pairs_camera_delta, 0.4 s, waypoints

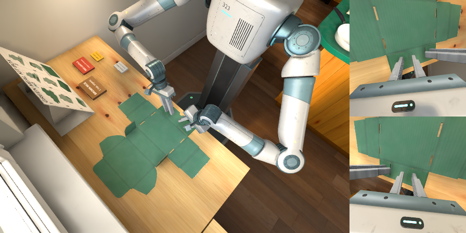R -28 -31 1093, 22 68 69, -70 -38 61, 29. L 45 34 1066, -38 15 91, -62 -77 -13, 30. Base. Camera 983, 9 -46 -88

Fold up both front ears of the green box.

R: position x=-43 y=-6 z=-55 rotation rx=+4.6 ry=-4.0 rz=+2.6 grip=+1 | L: position x=-14 y=+22 z=-65 rotation rx=-4.4 ry=+4.0 rz=-2.9 grip=+1 | base forward=+0 left=+0 turn_left=+0.0
